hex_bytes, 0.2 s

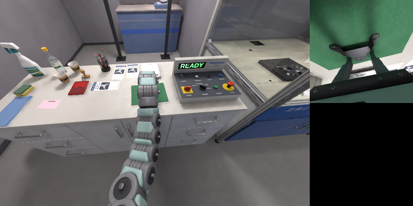R -53 544 597, -6 79 61, -100 0 -9, 56. Base. Camera 566, 0 79 62, 100 0 0

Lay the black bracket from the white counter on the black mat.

7FD7F77FC800800800DB0800800800
